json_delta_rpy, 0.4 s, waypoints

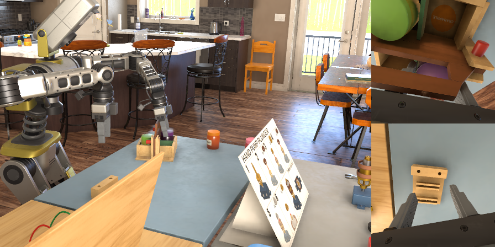R 350 -310 197, 0 0 -100, -4 100 0, 58. L 491 126 84, 22 1 -97, -4 100 0, 59. Base. Camera 744 -1573 629, -9 95 -28, 99 11 2

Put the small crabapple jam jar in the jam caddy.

{"right": {"position": {"x": 0.0, "y": 0.0, "z": 0.1}}, "left": {"position": {"x": 14.2, "y": 4.4, "z": 34.1}, "rotation": {"roll": 0.1, "pitch": -1.0, "yaw": 0.9}, "grip": 0.55}, "base": {"forward": -0.3, "left": 0.0, "turn_left": 0.0}}
